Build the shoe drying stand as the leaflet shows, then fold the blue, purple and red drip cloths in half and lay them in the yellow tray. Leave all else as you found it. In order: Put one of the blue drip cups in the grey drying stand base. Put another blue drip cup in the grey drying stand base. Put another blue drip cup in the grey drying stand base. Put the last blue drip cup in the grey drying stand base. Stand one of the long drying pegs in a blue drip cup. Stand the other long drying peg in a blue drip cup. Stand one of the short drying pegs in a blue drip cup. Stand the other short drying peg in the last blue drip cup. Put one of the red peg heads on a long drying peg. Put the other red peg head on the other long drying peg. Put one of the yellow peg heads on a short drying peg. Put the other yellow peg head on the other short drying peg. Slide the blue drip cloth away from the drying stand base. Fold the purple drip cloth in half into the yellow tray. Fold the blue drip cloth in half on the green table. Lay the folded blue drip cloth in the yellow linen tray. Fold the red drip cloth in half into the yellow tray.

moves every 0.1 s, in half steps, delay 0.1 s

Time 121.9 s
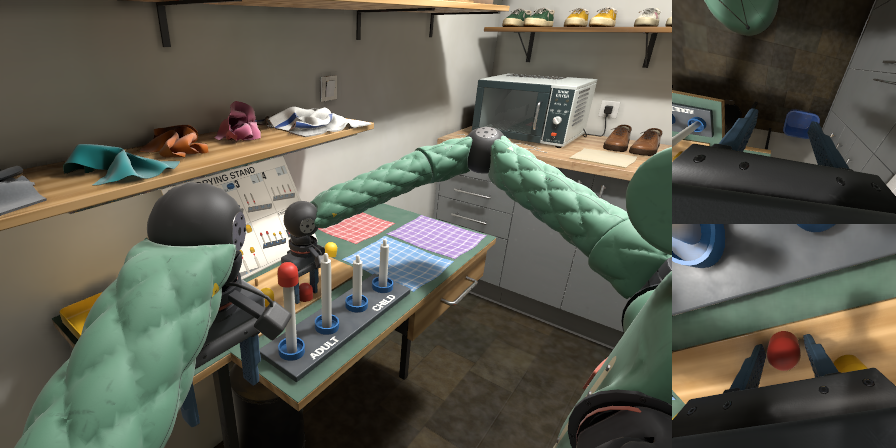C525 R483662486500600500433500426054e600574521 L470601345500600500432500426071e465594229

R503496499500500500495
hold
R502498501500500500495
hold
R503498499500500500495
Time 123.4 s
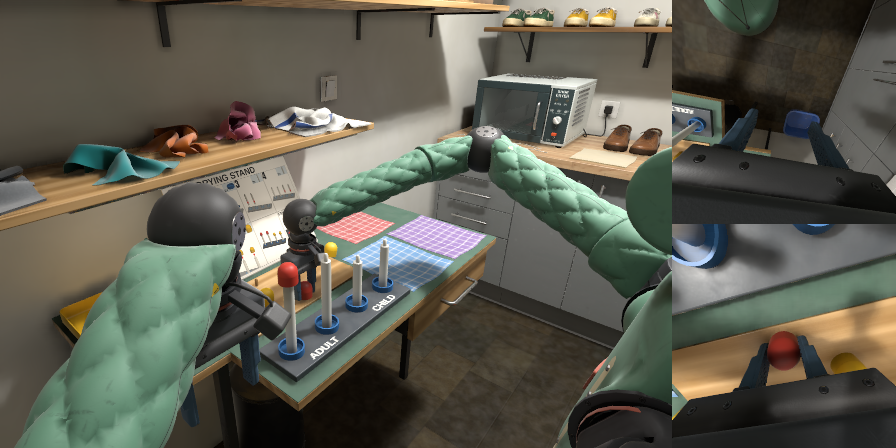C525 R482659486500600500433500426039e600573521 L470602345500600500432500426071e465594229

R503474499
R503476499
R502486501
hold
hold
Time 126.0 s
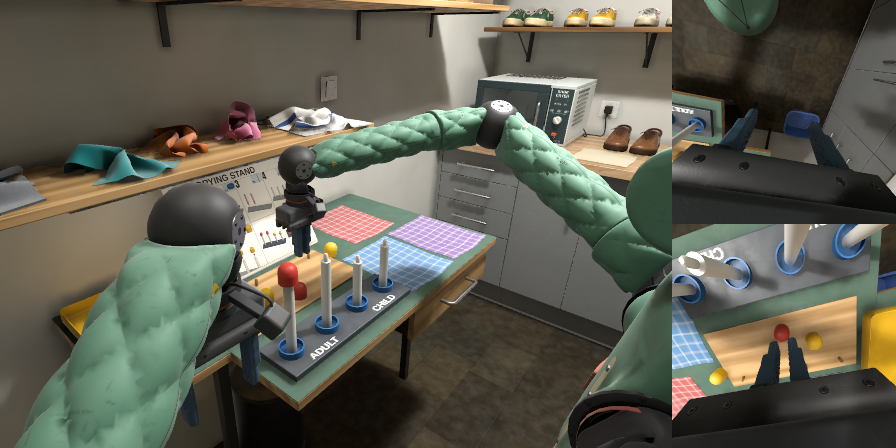C525 R482626479500600500432500426013e603557516 L470601345500600500432500426071e465594229

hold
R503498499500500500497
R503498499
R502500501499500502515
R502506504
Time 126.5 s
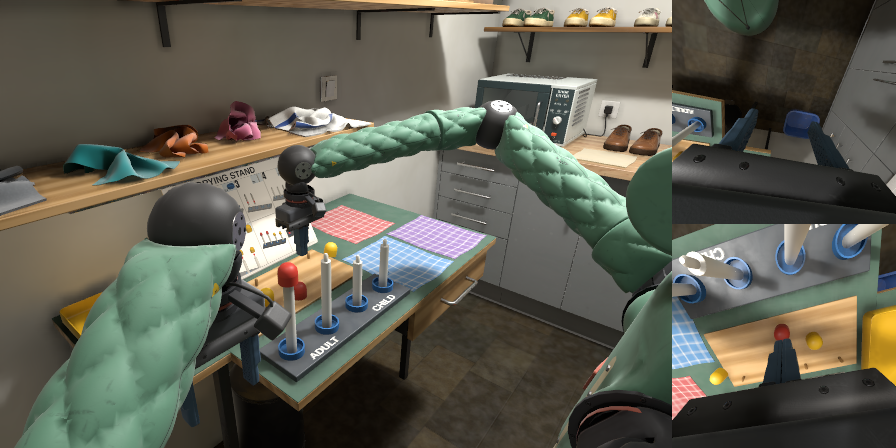C525 R482626479501600500432501426000e603557516 L470601345500600500432500426071e465594229

R500516507500500500528
R497532512
R494546518500500500514
R492552521
R492554521502500501514e480532502
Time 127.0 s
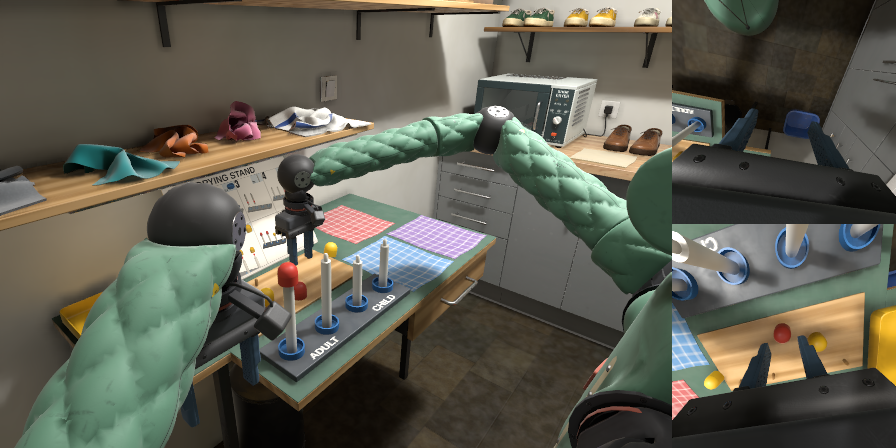C525 R481634482500600500432500426042e602561518 L470601345500600500432500426071e465594229

R494552518e481526501
R495550516
R497542512
R500534507499500502500
R501530503
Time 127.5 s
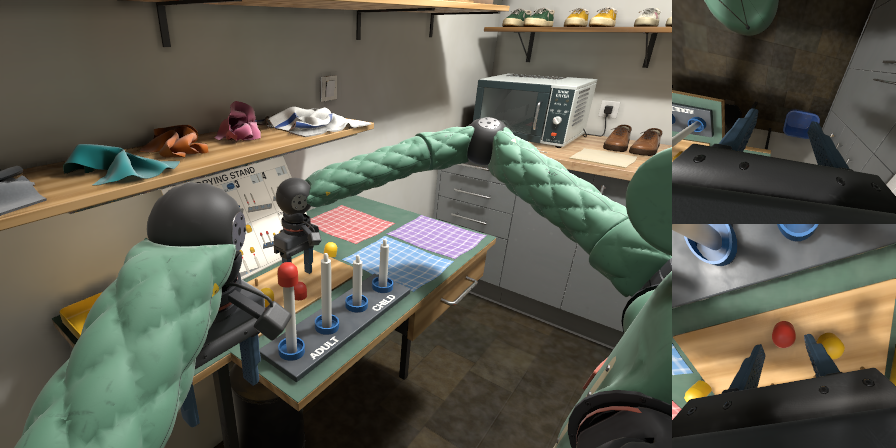C525 R479648487500600500432501426056e599568519 L470601345500600500432500426071e465594229

R502528501500500500503
R503526499
R503528499
R503526499
R503524499e486512496
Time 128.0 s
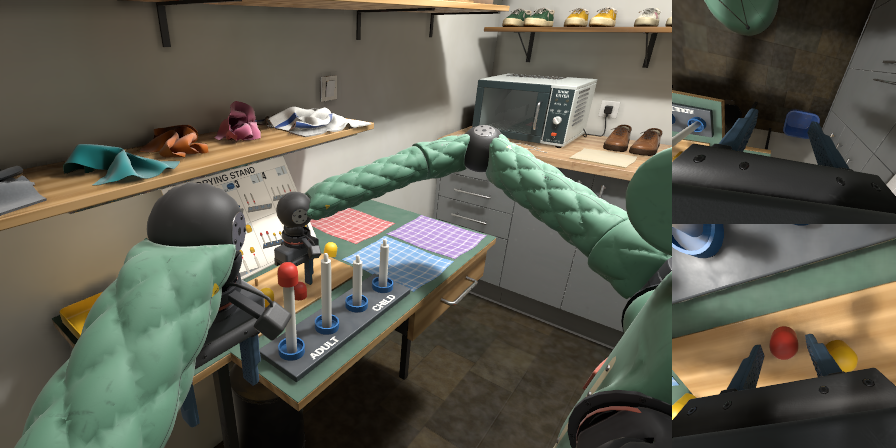C525 R479657487500600500432500426059e598573520 L470601345500600500432500426071e465594229

R503516499e486510496
R503508499
hold
hold
hold
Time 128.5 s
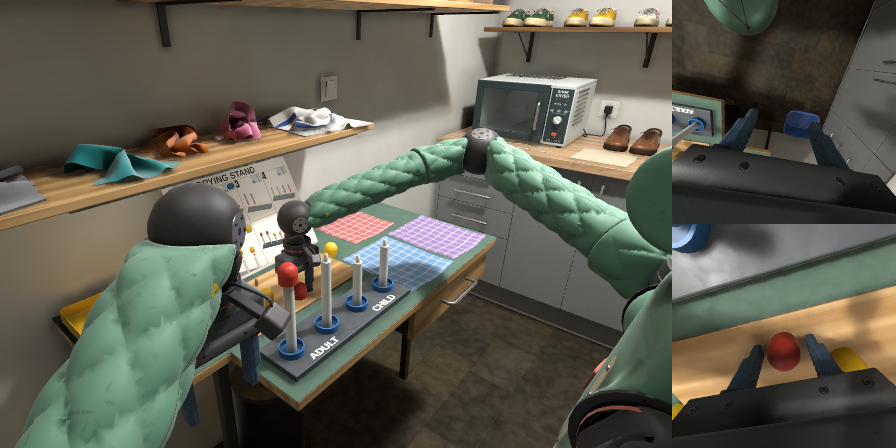C525 R479662487500600500432500426059e597574520 L470601345500600500432500426071e465594229

R503498499500500500460
R503498499500500500460
R502498501499500502460
R502496501499500502461
hold
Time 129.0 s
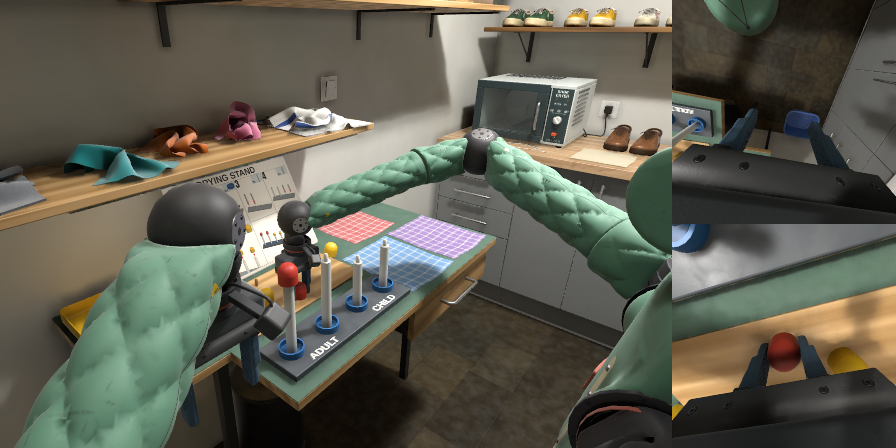C525 R479662487500600500432500426038e597575520 L470601345500600500432500426071e465594229

hold
R503492499
R503482499
R504470500
R504460500
R502456501
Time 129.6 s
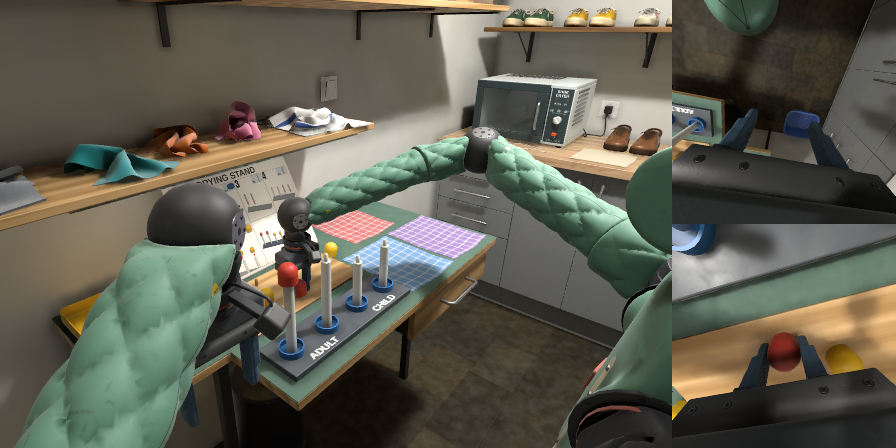C525 R479658487500600500432500426038e598573520 L470601345500600500432500426071e465594229

R502452501
R502454501
R503454499e492482490
R503454499
R503452499
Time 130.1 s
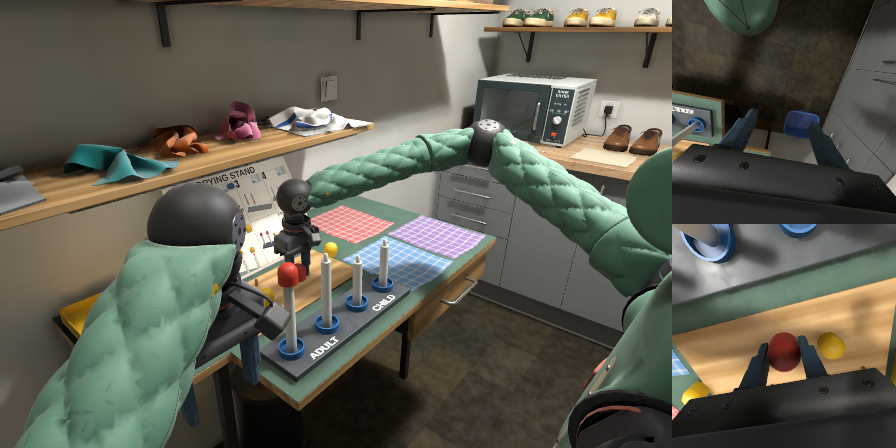C525 R479647487500600500432500426038e600568519 L470601345500600500432500426071e465594229

R504454498
R503450495
R503450495
R504450493
R504452493e489480487
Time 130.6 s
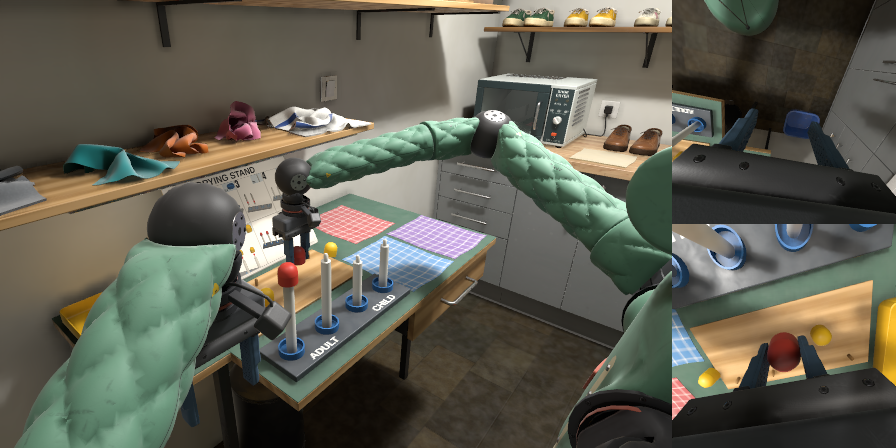C525 R479634486500600500432500426038e601563518 L470601345500600500432500426071e465594229

R501454494
R503464495
R504478498
R503488499
hold
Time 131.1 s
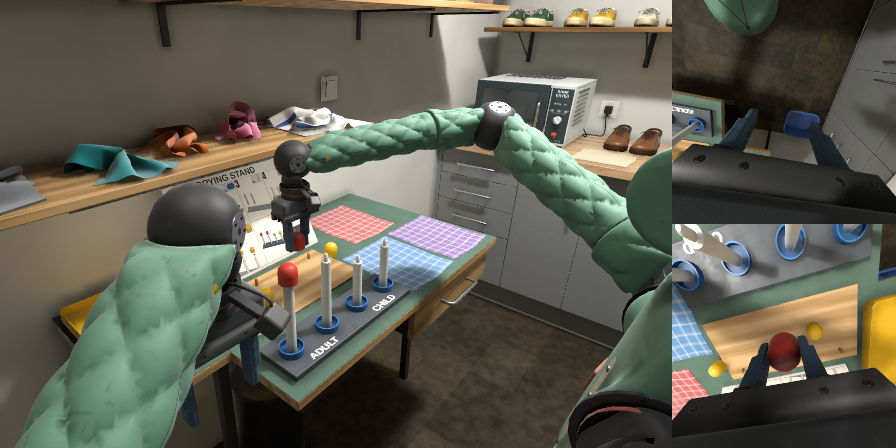C525 R479624485500600500432500426038e602558516 L470601345500600500432500426071e465594229

hold
R504490493
R505482487
R510470478
R514462469
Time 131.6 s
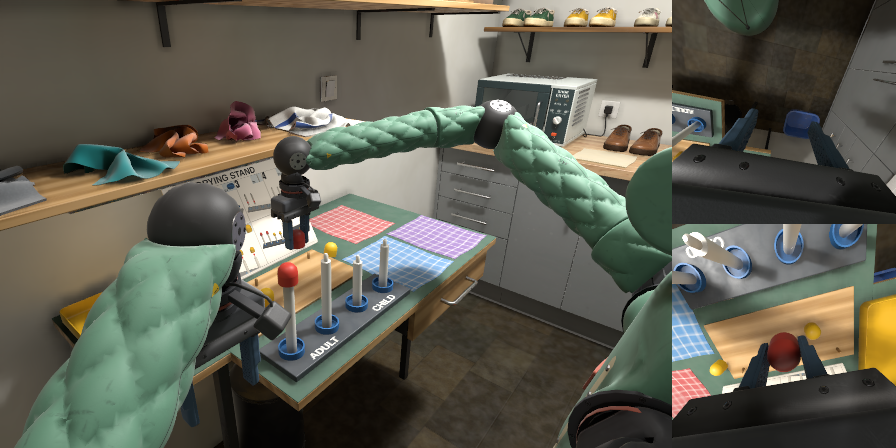C525 R479622483500600500432500426038e602557516 L470601345500600500432500426071e465594229

R515456462
R516456461
R520462458e492478486
R524470456
R529478454
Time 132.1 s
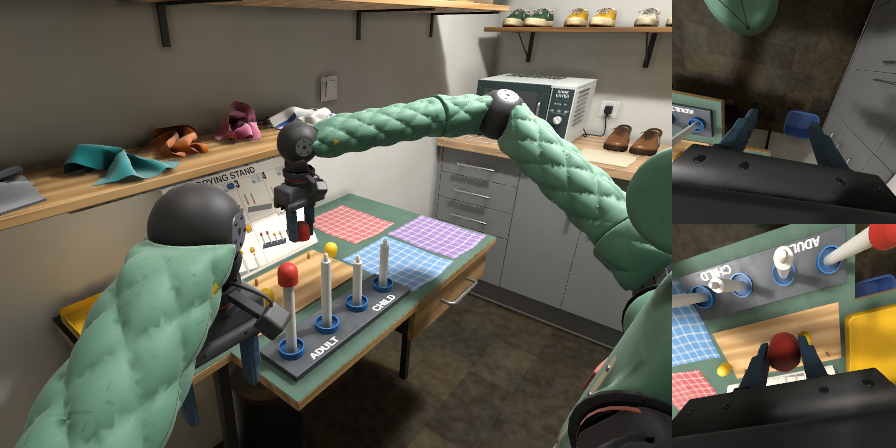C525 R484612472500600500432500426038e603550513 L470601345500600500432500426071e465594229

R532482454
R532484454
R532486454e498488492
R531492460
R529498466
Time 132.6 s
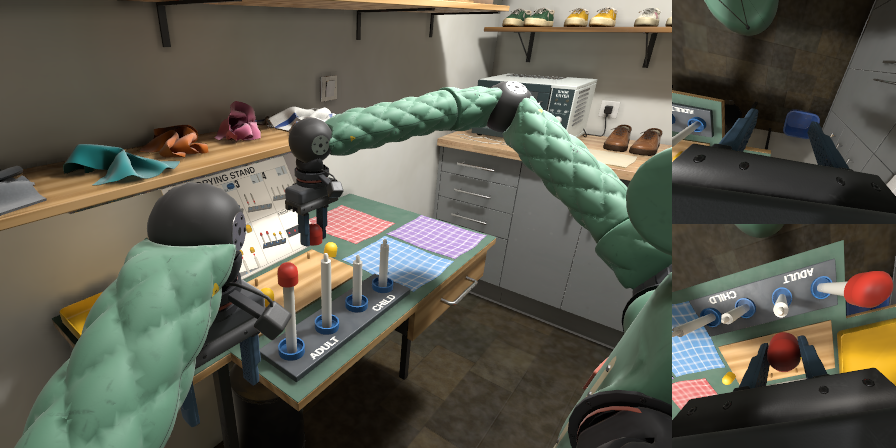C525 R491608459499600500432500426038e606546512 L470602345500600500432500426071e465594229

R528502472
R525502477
R520502482
R514500488
hold
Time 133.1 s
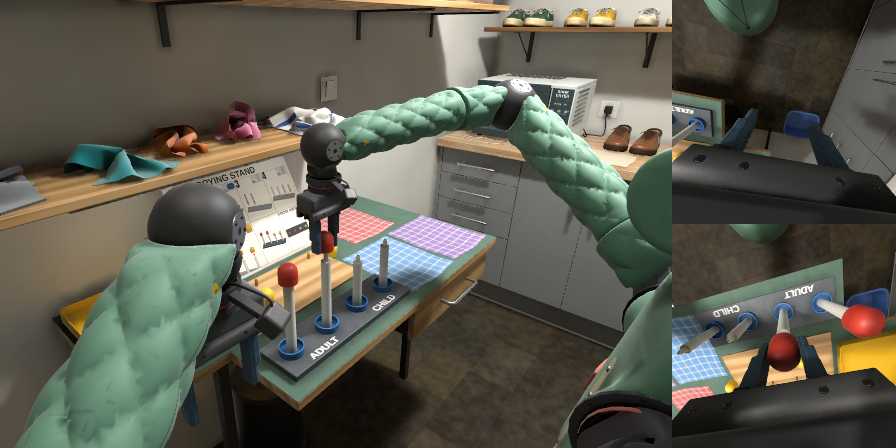C525 R497609453500600500432500426038e608545512 L470601345500600500432500426071e465594229

R505498499
hold
hold
R503498499
R503502499
R502506501e486502496
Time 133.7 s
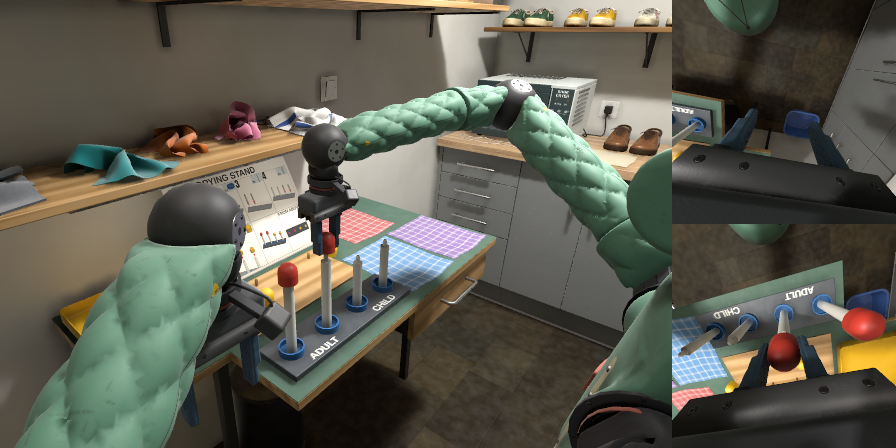C525 R498609452500600500432500426038e609545513 L470601345500600500432500426071e465594229

R502508501
R503508499
R504510500
R503510502
R502510501
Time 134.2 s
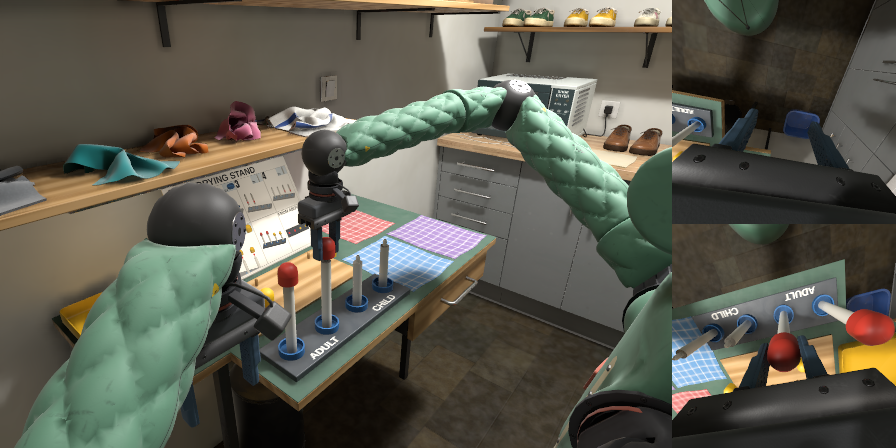C525 R498613452500600500432500426038e608545513 L470601345500600500432500426071e465594229

R503512499
R503512499
R504508500
R504504500
R503506499
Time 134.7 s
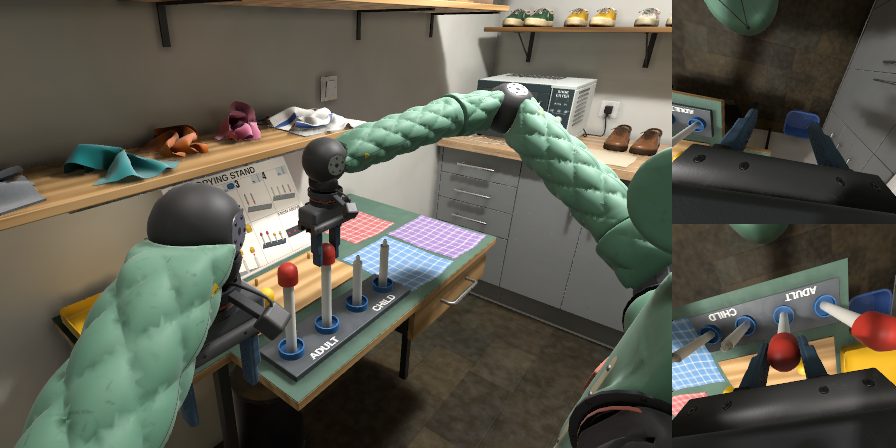C525 R498616452500600500432500426038e608547513 L470601345500600500432500426071e465594229

R503508499
R502510501
R502510501500500500500
hold
hold
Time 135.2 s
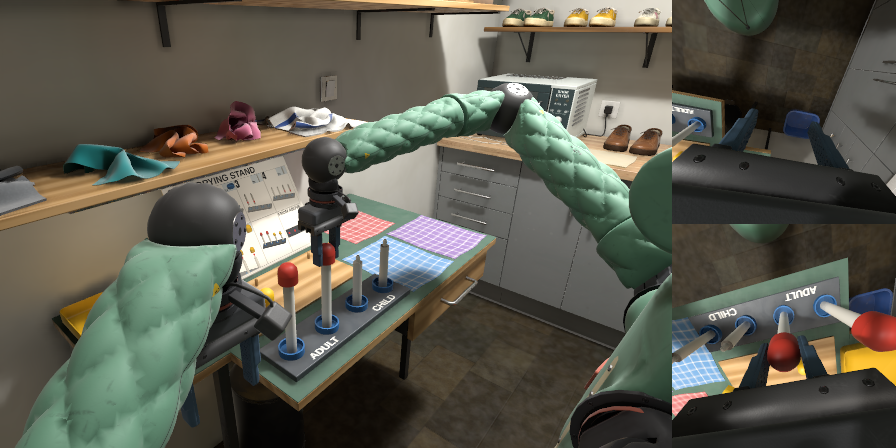C525 R498616452500600500432500426038e607547513 L470601345500600500432500426071e465594229

R503506499
R504500500500500500521
hold
R503498499
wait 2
R504496500
